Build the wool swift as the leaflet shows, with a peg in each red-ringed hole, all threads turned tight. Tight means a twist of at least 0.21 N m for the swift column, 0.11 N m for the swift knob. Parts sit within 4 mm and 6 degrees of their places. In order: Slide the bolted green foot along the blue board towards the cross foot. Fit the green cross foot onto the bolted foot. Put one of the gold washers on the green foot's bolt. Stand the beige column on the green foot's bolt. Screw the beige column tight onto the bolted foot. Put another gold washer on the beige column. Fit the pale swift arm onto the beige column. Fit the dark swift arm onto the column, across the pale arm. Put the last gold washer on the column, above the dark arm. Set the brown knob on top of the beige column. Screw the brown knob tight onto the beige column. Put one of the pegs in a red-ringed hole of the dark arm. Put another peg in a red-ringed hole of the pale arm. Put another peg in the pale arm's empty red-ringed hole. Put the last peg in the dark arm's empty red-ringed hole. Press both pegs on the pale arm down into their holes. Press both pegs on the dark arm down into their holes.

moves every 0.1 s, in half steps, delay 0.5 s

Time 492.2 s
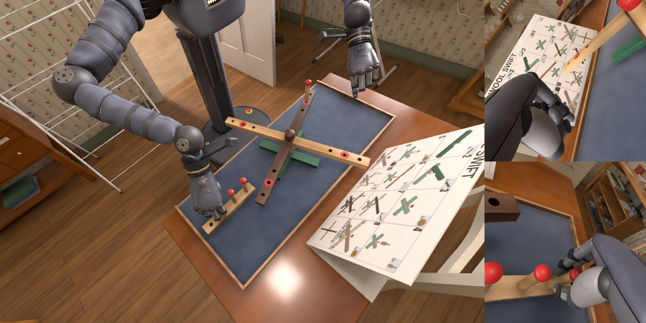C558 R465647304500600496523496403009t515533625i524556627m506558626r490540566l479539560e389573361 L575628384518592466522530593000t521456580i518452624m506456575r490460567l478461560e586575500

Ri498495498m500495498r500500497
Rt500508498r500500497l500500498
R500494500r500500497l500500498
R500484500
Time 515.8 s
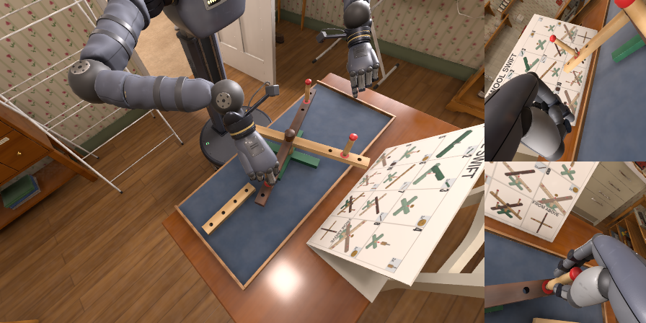C558 R501624317504600498548496412008t515534625i524555626m506559626r490542556l478542551e408567354 L575628384519592466522530593000t521456580i518452624m506456575r490460567l478461560e586575500

R500454500m500507500r500500504l501498506
R500466500r500500503e504482498
R500480500r500500502l500500503
Rr500500502l500500502
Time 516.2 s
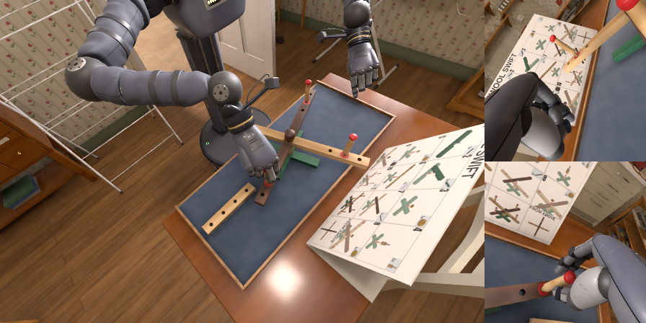C558 R501617317505600498548496412026t515526625i524566626m506568625r490541558l478541552e407565354 L575628384519592466522530593000t521456580i518452624m506456575r490460567l478461560e586575500

Rr500500502
Rr500500502
Rt501500500r500500502
Rt516508501i501511500m500505501r500500502
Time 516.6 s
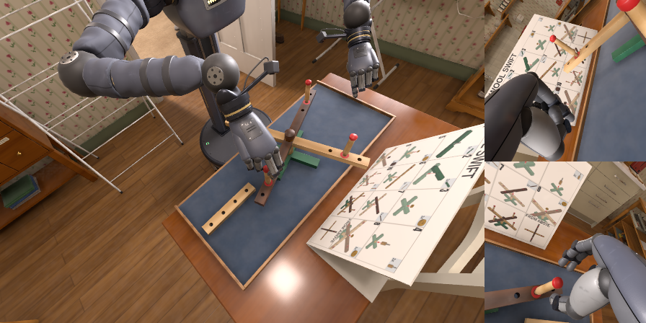C558 R501609317505600498548496412042t514519624i524575625m506576625r490540563l479539558e407562354 L575628384519592466522530593000t521456580i518452624m506456575r490460567l478461560e586575500

Rt540526494i502534496m500521503r500499516l501499506
Rt551547478i502555482m499554494r496525547l496508530
Rt536561462i501549476m498559485r493576547l487542544
Rt501562455i501530479m498545480r493597516l478575522
Rt485541470i501514487r496578482l485572494
Rt489515489i500505495m500510491r500527486l494535487
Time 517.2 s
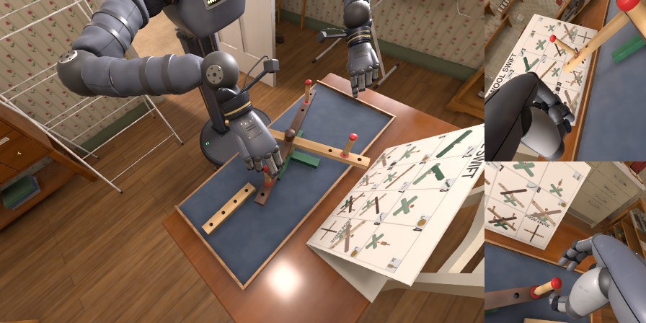C558 R501609317505600498548496412043t519520625i524578625m506577626r490540566l478539559e407562354 L575628384519592466522530593000t521456580i518452624m506456575r490460567l478461560e586575500

Rt500498503i496491509m500498501r500505495l500511492
Rt497485511i490461526m499462517r501475514l501496503
Rt487473513i491428528m500413505r504433512l507461514
Rt475461506i495427515m501409468r507409478l516428495
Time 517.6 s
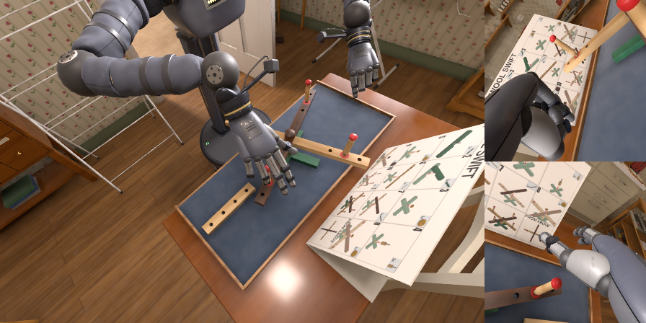C558 R501609317505600498548496412039t572585588i526637603m505640614r483609620l464580605e407562354 L575628384519592466522530593000t521456580i518452624m506456575r490460567l478461560e586575500

Rt468459494i500446500m502442450r506432453l516433467
Rt477470493r504472457l504464461
Rt488486494i501491498l505492476
Rt495496497i500497499m500499497r500499493l504500493
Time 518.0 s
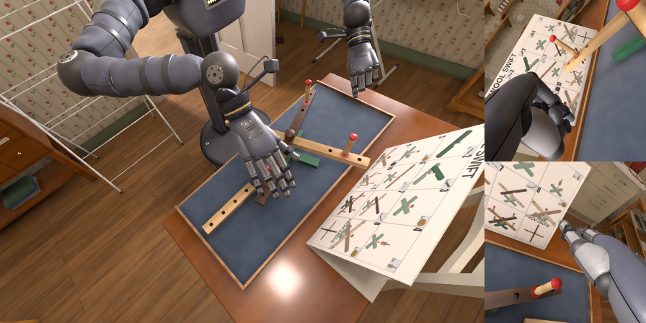C558 R501609317505600498548496412021t560596582i522628612m504636616r483633608l459617591e407562354 L575628384519592466522530593000t521456580i518452624m506456575r490460567l478461560e586575500

R500498500t498498498i500498499r500500495l502500495 L500496500
R496490508494490494500 L498478496500498502500
R492482518486480490500t499498499i500498500 L496456488498496504500
R485480538478470488500i500497499 L490434474496492506500
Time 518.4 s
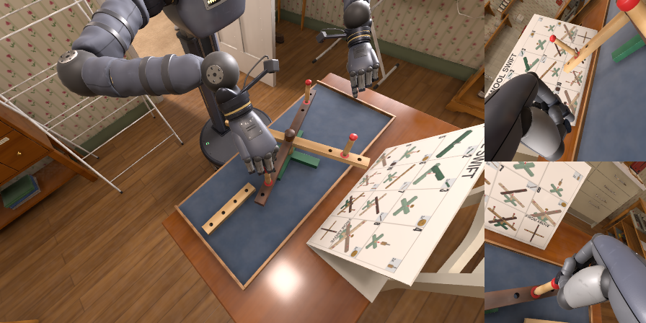C558 R501609317505600498548496412000t527550584i517552626m506544578r490540575l474539570e407562354 L575628384519592466522530593000t521456580i518452624m506456575r490460567l478461560e586575500

R479482558472460488500t499499500i500498500 L483426458496488508500
R473486576470454493500i500500501 L475432438494484508500
R472488587472450496500 L471446423492482508500
R470490595478448504500i500501500 L466460413492482510500e475504416
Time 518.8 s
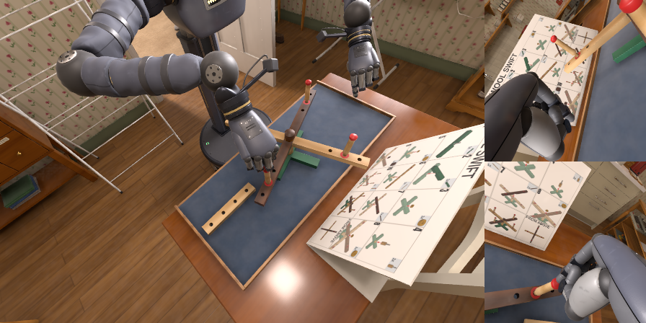C558 R501608317506600497550494414000t522545581i517548624m506543575r490540567l478539560e405562354 L576627384519592466521530593000t521456580i518452624m506456575r490460567l478461560e586575500

R468494599484446510500 L466468409492482510500e468502415
R466498599496444510500 L464474407492482512500
R468500595508442510500i500502501 L464484407494482516500
R470502587518444506500i500502501 L468494409496482520500
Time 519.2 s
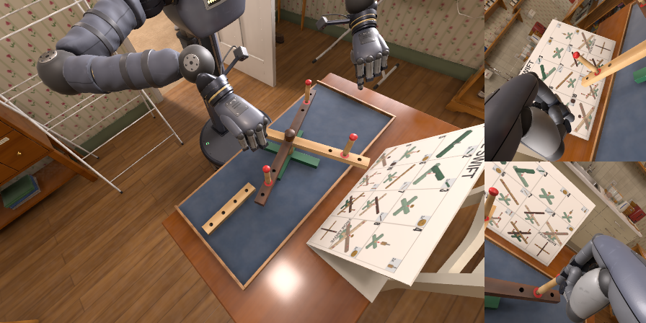C558 R497604329517597480571474434000t521544580i517547624m506543575r490540566l478538560e391562358 L572612375516592465511534593000t521456580i518452624m506456575r490460567l478461560e585572493

R473506574526446498500 L473500416498484522500
R477508558528452492500i499501500 L479506438498488522500
R483508542528458486500 L487510462498490518500
R490506528524468484500 L496508482500494512500
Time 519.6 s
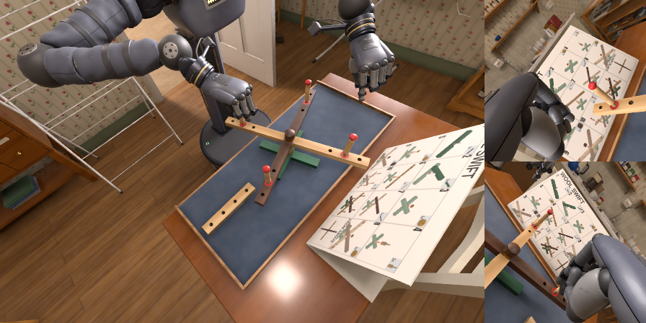C558 R490603349521595476591472471000t521544580i518545624m506543575r490540566l478538560e377560365 L565604355513591462496539592000t521456580i518452624m506456575r490460567l478461560e578573474

R496506514518478486500
R498504504510488492500i500502501 L502500500
hold
R500500500500498500500
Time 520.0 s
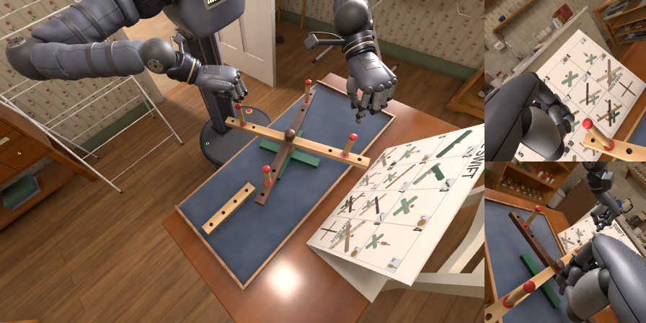C558 R484604367527596500596473505000t521544580i518547624m506543575r490540566l478538560e369558371 L558604338503592462479538590000t521456580i518452624m506456575r490460567l478461560e567575457

hold
hold
R500512500 L500512500
R498522502 L500524500498498498500
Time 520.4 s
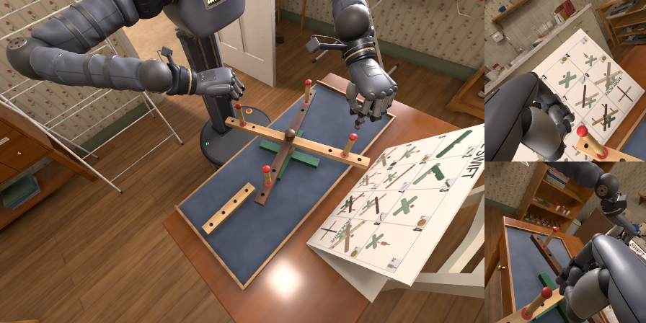C558 R483605371534592518591463517000t521544580i518546624m506543575r490540566l478538560e368559372 L557605335499592462475537590000t521456580i518452624m506456575r490460567l478461560e565575455

R498526502 L500526498
R500522502 L500522498
R500518502 L500518500
R500512500 L500512502
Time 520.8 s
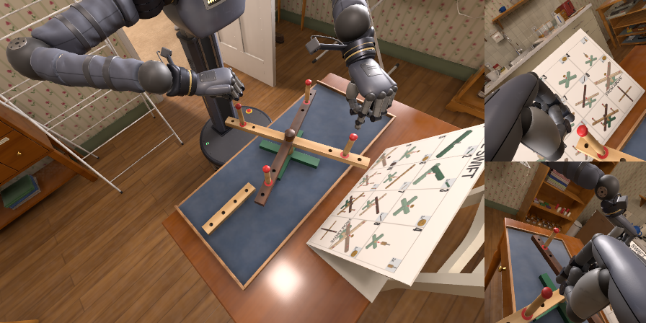C558 R483605371534592518591463518000t521544580i518547624m506543575r490540566l478538560e369559372 L557605335499592462475537589000t521456580i518452624m506456575r490460567l478461560e565575455

R502508500 L500506500
R504506502 L500504500
R504508502 L500506500
R502510500i499501500 L500510502i499500500
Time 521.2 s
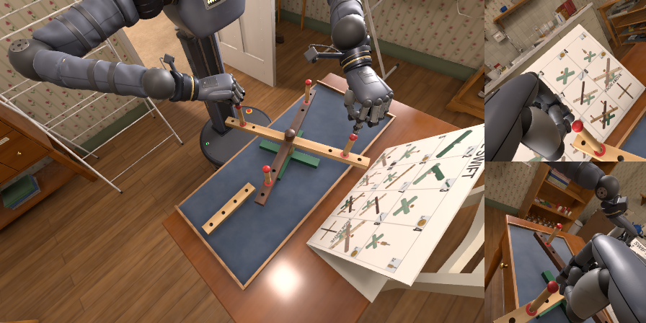C558 R483610372534592518591463518000t521544580i518547624m506543575r490540566l478538560e369560371 L557610335500592461474538589000t521456580i518452624m506456575r490460567l478461560e564578455

R500512500 L502514500e502498500
R498514500 L502516500
R500516500 L502518500
R500516498502500502500 L502520500
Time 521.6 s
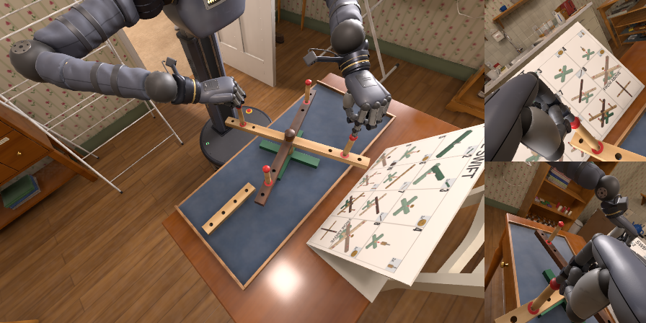C558 R483612372534592518591463518000t521544580i518547624m506543575r490540566l478538560e370560371 L557612335500592461474538589000t521456580i518452624m506456575r490460567l478461560e564579455

R500518498i499503501 L502522498
R500518498 L502524498
R502518498i499503501 L502524500
R502518498 L502524500
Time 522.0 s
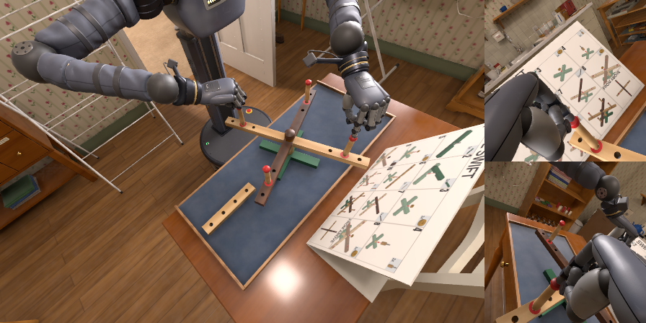C558 R483613372535592518591462518000t521544580i517546624m506543575r490540566l478538560e370561370 L557613335500592460475539589000t521456580i517452625m506456575r490460567l478461560e564579455

L504522498
R500516496 Li500502499
Ri500499500
Li500503499
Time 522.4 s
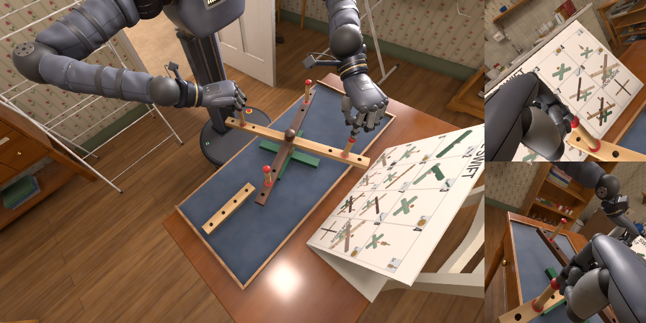C558 R483615372534592518591463518000t521544580i517548625m506543575r490540566l478538560e370562370 L557615335500592460475539589000t521456580i517451625m506456575r490460567l478461560e564580455

R502516498i500498499 Li500501500
hold
Li500503499
Ri500497499 Li500504499
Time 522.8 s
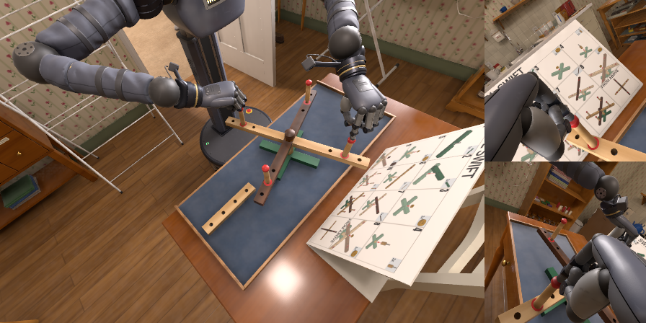C558 R483616372535592518591462518000t521544580i517550625m506543575r490540566l478538560e370562370 L557615335500591460475539588000t521456580i517451625m506456575r490460567l478461560e563581455

hold
Ri500496499
hold
Ri500498499 Li501504499
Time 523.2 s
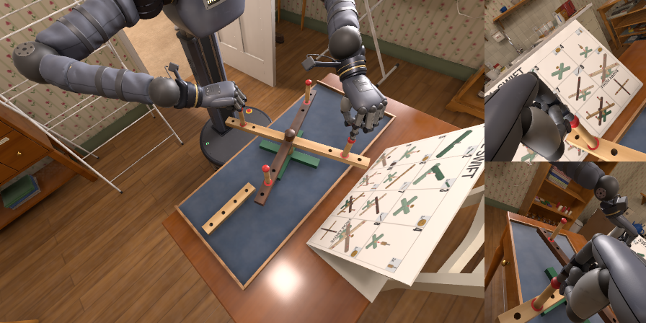C558 R483616372535592518591462518000t521544580i517550625m506543575r490540566l478538560e370562370 L557615335500591460475539588000t521456580i517451625m506456575r490460567l478461560e563581455

Ri500497499
R502508498 L504512500
R500496498 L504500500i500503499
R500478498 L502482498i500502499
R500462498498502502500 L500460502
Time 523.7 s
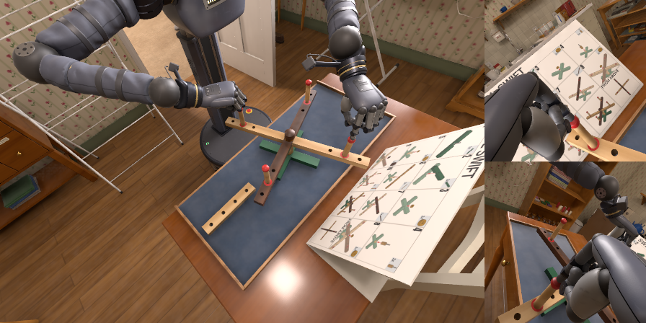C558 R483616372535592518591462518000t521544580i517549625m506543575r490540566l478538560e370562370 L557615335500591459475539588000t521456580i517452625m506456575r490460567l478461560e563581455

R502458498492510504500i500501500 L490448526498500494500i500499500
R504466494484520508500 L481454556498498486500
R510474480478530512500 L475470576500496486500e541498553
R515480466474536512500 L474482586500498490500
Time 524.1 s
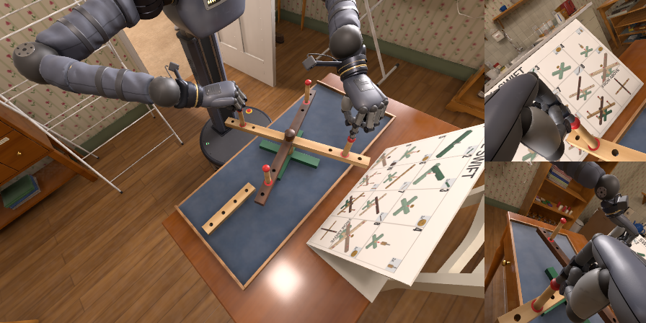C558 R483615372534592519591463518000t521544580i517547624m506543575r490540566l478538560e370561370 L557615335500592461474538589000t521456580i518455624m506456575r490460567l478461560e564580455

R519484450476542508500i500502501 L472490593502500492500
R523486436478548506500e528494478 L470494599504500496500e519506534
R525488424482552500500 L468496603506500502500e531504561
R528488413488556494500i499502501 L468502605504502506500e531502567
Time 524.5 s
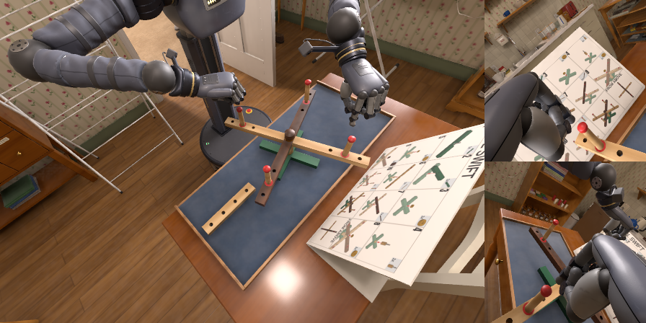C558 R483608370532594510594467513000t521544580i518545624m506543575r490540566l478538560e369560371 L555606341505592460476540588000t521456580i518455623m506456575r490460567l478461560e568578460

R528494407498556490500 L472504601504502508500
R528498403504554486500 L474508594504502512500
R526502404510552484500i500501500 L477512580500502514500
R526504408514552482500 L483514558498504512500
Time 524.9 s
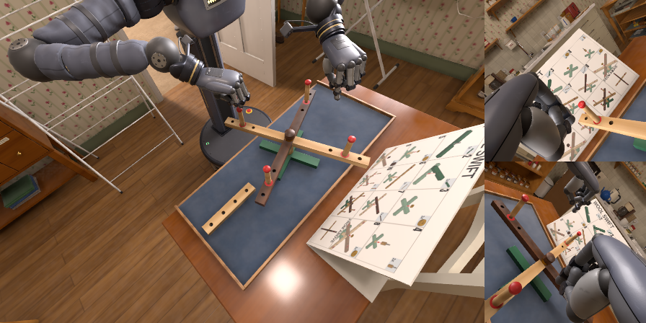C558 R488604357523596483595474485000t521544580i518547624m506543575r490540566l478538560e375558367 L548602363511591461477540588000t521456580i518455623m506456575r490460567l478461560e578580476

R523508416512550482500 L491512534498502508500
R519512428510546482500i500502501 L496508514500502504500
R513512448508538484500i500502501e536512487
R507512470504530488500e526510492
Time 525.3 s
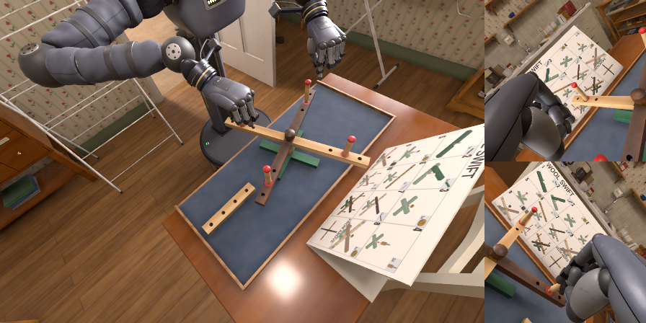C558 R493602339522594474582468453000t521544580i517547624m506543575r490540566l478538560e382560362 L543603382506592462476538589000t521456580i518455623m506456575r490460567l478461560e582581487

R504508486500518494500e520504494
R500504496500508498500e508506498
R500500500e500504500
hold
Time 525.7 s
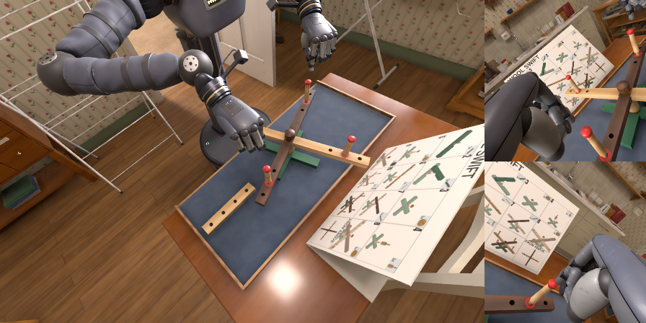C558 R499603321525593474555464424000t521544580i518546624m506543575r490540566l478538560e392564358 L540605391500592461475538589000t521456580i518455623m506456575r490460567l478461560e583584495

hold
R500508500 L498508500
R500520498 L494518502
R500526496 L492526502
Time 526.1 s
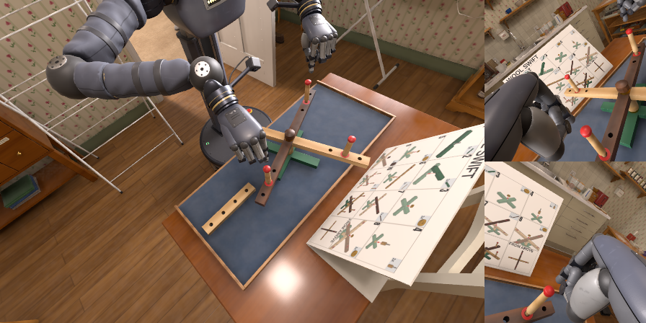C558 R500605317526592472541463417000t521544580i518547624m506543575r490540566l478538560e396565357 L540605391499592461475538589000t521456580i518455623m506456575r490460567l478461560e583584496

R502524496500498500500 L492524502500498502500
R500520498 L494520500
R500516500 L498514500
R500510502 L502510500
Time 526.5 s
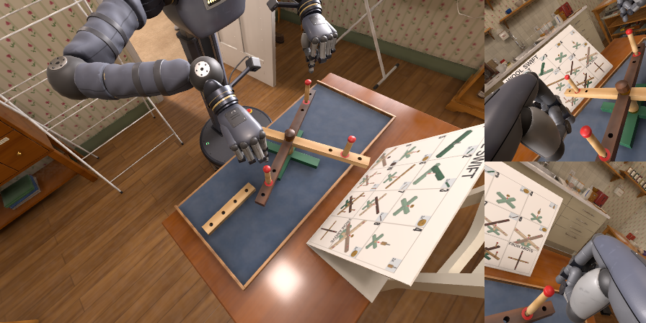C558 R500606317526592472541463417000t521544580i518547624m506543575r490540566l478538560e396566357 L540606391499592461475537589000t521456580i518455623m506456575r490460567l478461560e582585496

R502506504 L506506500
R502506502 L506506500
R502510500i499501500 L504508500i499498501
R500514500 L502512500502500500500i499497501e502496502
